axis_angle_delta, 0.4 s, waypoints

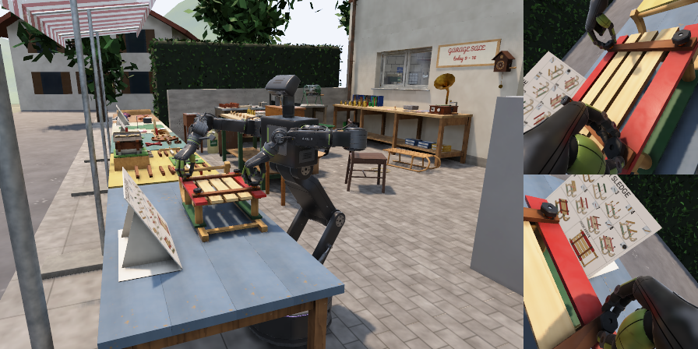R 581 -55 177, 0 0 -100, 96 27 0, 24, tips 15 27 124, 25 66 125, 5 67 125, -10 41 57, -21 41 52. L 417 251 181, -1 -1 -100, -73 68 0, 24, tips 15 -28 124, 25 -65 126, 6 -68 125, -9 -41 57, -21 -41 52. Base. Camera 1257 1431 592, -58 -78 -25, -80 60 0

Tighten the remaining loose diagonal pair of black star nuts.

right position: 0.0 -0.1 0.0; rotation: 0.00 -0.01 -1.00 45.6; gripper: 0.9; thumb: 0.5 3.5 -1.5; index: -0.4 -2.0 -0.7; middle: 0.0 -1.9 -0.8; ring: -0.1 0.1 -0.1; little: 0.0 0.1 -0.1
left position: 0.1 0.0 0.0; rotation: 0.00 -0.02 -1.00 34.9; gripper: 0.8; thumb: 0.5 -3.6 -1.5; index: -0.4 2.1 -0.8; middle: 0.0 1.7 -0.7; ring: -0.1 -0.2 -0.2; little: 0.0 0.0 0.0
base: 0.0 0.0 0.0
